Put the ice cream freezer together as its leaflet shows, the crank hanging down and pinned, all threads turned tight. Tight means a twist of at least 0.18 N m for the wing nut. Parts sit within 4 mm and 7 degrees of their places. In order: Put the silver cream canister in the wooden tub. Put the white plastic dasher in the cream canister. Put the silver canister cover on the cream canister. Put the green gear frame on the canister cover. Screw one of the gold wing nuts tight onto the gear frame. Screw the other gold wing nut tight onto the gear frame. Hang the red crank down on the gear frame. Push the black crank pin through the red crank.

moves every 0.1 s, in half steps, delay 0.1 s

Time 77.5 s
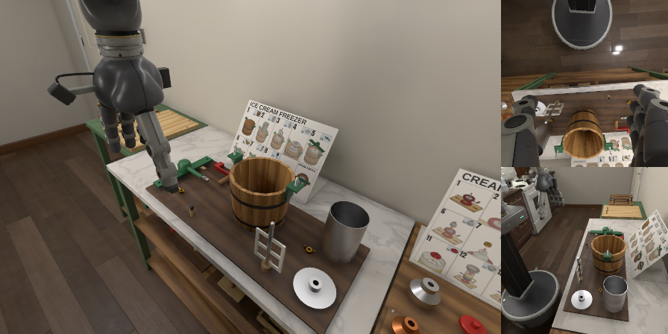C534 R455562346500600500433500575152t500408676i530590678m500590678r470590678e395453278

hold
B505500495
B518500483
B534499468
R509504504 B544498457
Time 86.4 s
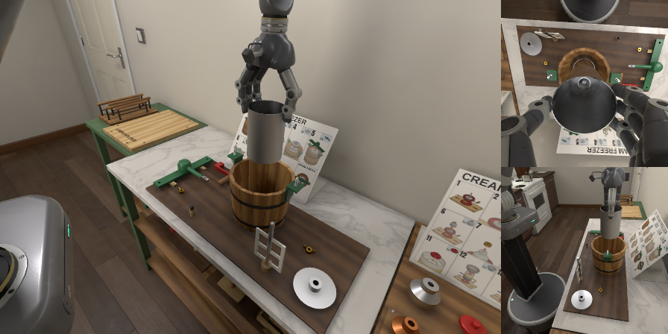C534 R514558404500600501424500565099t500438676i530551678m500560678r470551678e453470328

hold
R500498498
hold
hold
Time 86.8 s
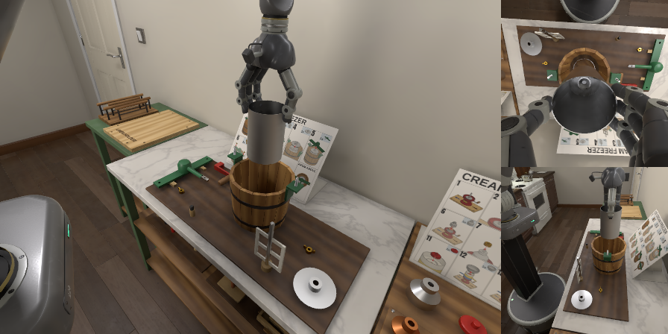C534 R514558404500600501424500565099t500438676i530551678m500560678r470551678e453470328

R500512498500500502500
R501530496
R500560498
R500582500
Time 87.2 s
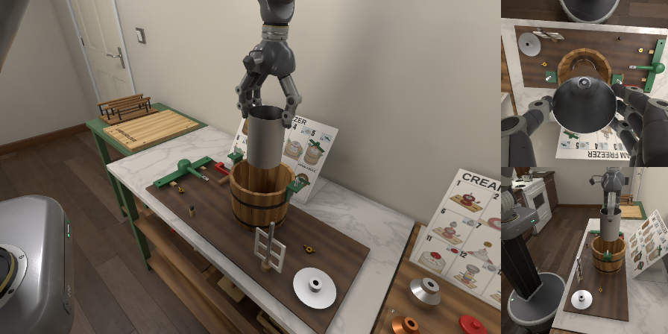C534 R515563404500600501424499565099t500438676i530551678m500560678r470551678e454471329

R500596500
R500604498500500500500
R499606498
R498604500
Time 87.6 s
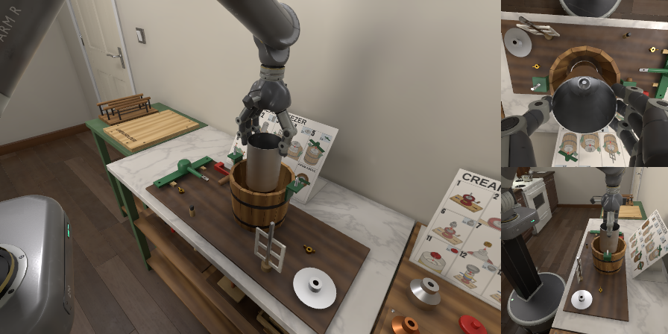C534 R515588403499600500424499565099t500438676i530551678m500560678r470551678e459477334

R498592500
R500578500
R498558500
R498542500
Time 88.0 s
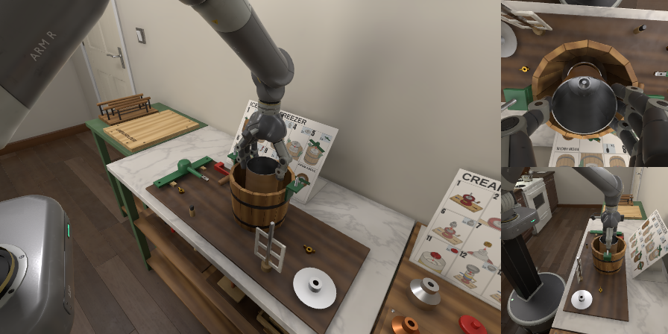C534 R515605404499600500424499565099t500438676i530551678m500560678r470551678e463483337

R500530500
R500524498e500510510
R500516498
R498508500
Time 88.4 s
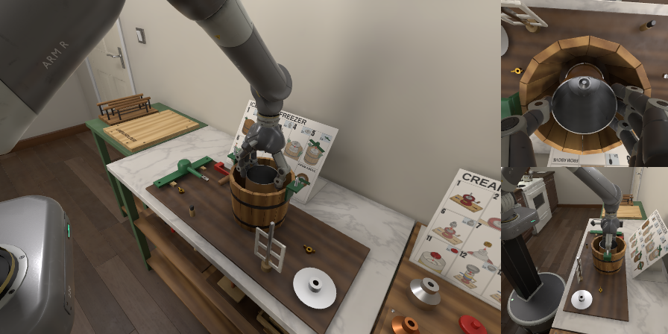C534 R515613404499600500424499565099t500438676i530551678m500560678r470551678e465486340

hold
hold
hold
R500500500t500517500i500492500m500488500r500493500
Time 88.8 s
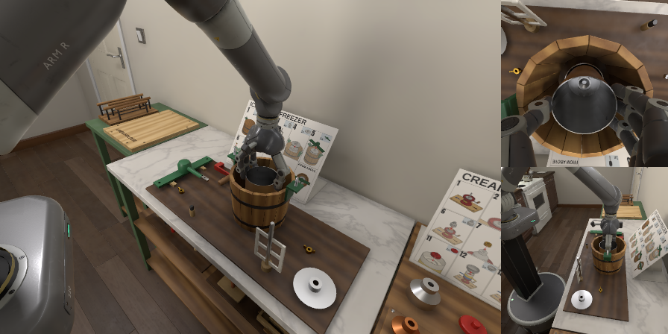C534 R514613404499600500424499565099t500438676i530551678m500560678r470551678e465486340

Rt500506500i500497500m500496500r500498500
Rt500499500i500501500m500501500r500501500
R500496500t500498500i500502500m500502500r500502500
R500484500t500497500i500503500m500503500r500503500
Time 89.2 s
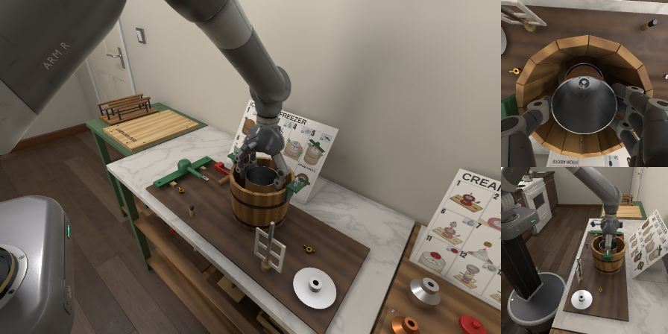C534 R514613404499600500424499565103t500436676i530553678m500562678r470552678e465486340

R501466496t500496500i500504500m500504500r500504500
R503440476t500492500i500514500m500508500r500514500
R505426454t500509500i500496500m500495500r500495500
R505432427t500518500i500489500m500488500r500489500
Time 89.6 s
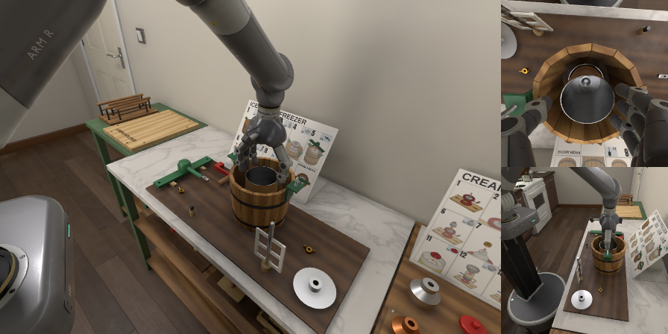C534 R515603400500600501424499565113t500431676i530562679m500567678r470561679e463482337

R508452405500500502500t500517500i500489500r500489500
R509478391i500488500m500488500r500488500
R510500385500500502500i500488500m500488500r500488500
R510510387500500502500t500503500i500488500m500488500r500488500
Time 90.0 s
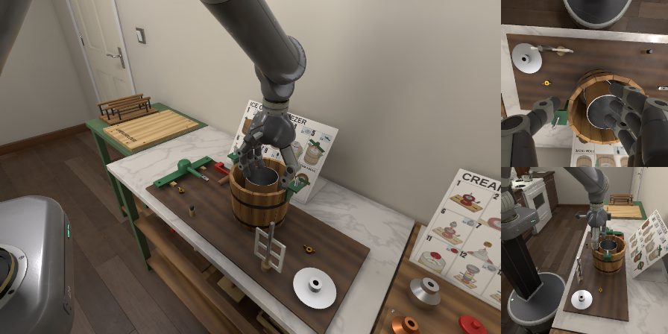C534 R517595375499600501424499565078t500448676i530544678m500550678r470543678e458469320

R508512393t500509500i500488500m500488500r500487500
R507510407500500502500t500511500i500487500m500488500r500487500
R506508423t500512500i500487500m500488500r500488500
R504506448t500512500i500494500m500488500r500494500
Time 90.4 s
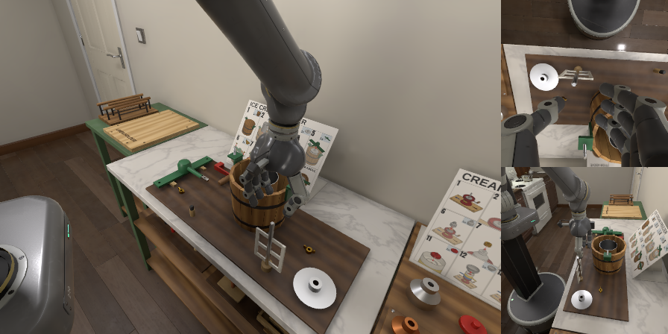C534 R518597356498600502424498565057t500456676i530531679m500537678r470529679e457466312

R503504470t500513500i500495500m500489500r500496500
R501502488t500513500m500495500
Rt500507500m500496500
Rt500502499m500499499
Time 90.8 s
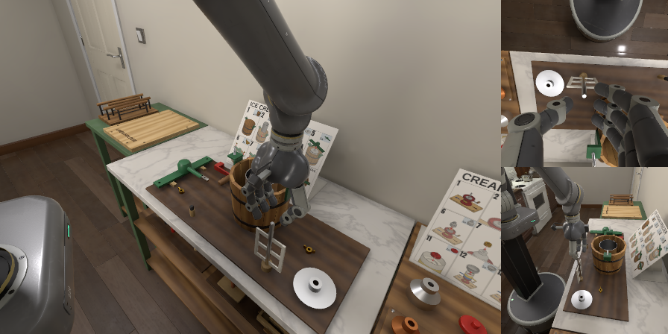C534 R518598351498600502424498565032t500471676i530524679m500526678r470524679e456465309

Rt500503500m500498500
R500502500
R500514500t500502500
R500530500t500505500i500495500m500496500r500495500
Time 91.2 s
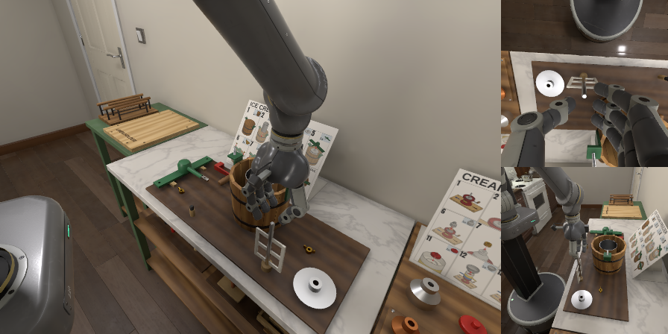C534 R518600350498600501424498565027t500474676i530524679m500524678r470524679e457466309

R500542500t500506500i500494500m500495500r500494500
R500546500t500506500i500494500m500495500r500494500
R500534500502502500500t500506500i500494500m500495500r500494500
R500518500t500506500i500494500m500495500r500494500
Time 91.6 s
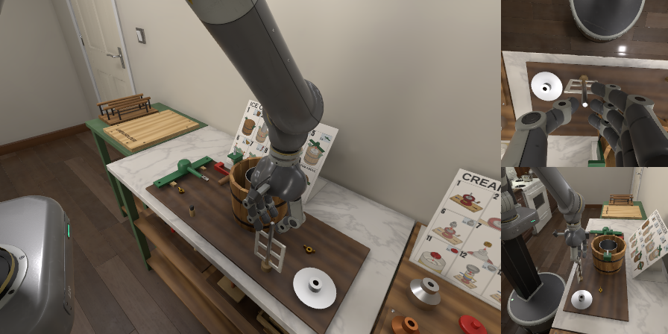C534 R519608351498600501424498565016t500479676i530518679m500519678r470518679e461468311

R498506500500500500500t500506500i500494500m500495500r500494500
R498502500t500506500i500494500m500495500r500494500
Rt500501499i500494499m500500499r500494499
Rt500503499i500498499m500497499r500498499
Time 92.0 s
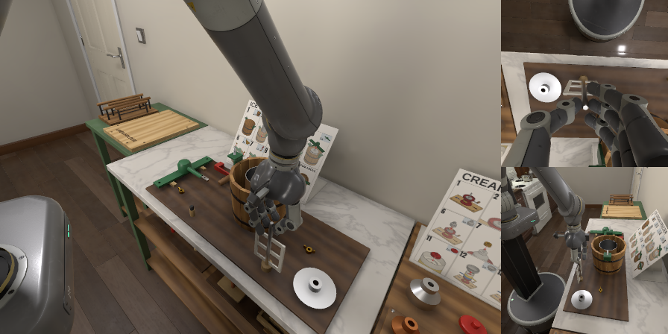C534 R518609351498600502425497566008t500484677i530511679m500516679r470510679e462469312

Rt500507497i500498498m500494498r500498498
Rt500512495i500497498m500492497r500497498
Ri500497498m500492497r500497498
Ri500497499m500491497r500497499
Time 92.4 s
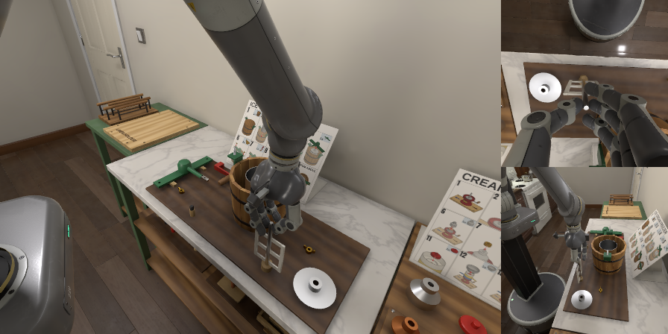C534 R518609351498600502425497566007t500486676i530507676m500517679r470507677e462469312

R500498500m500489496
R500484500
R501464502
R500444510
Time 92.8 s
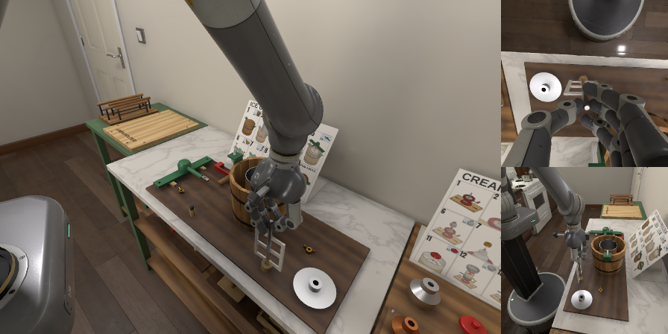C534 R518607351498600502425497566007t500487675i530505676m500517679r470505676e462469311

R497428520
R498412534501500502500
R498398545
R498394551501500504500
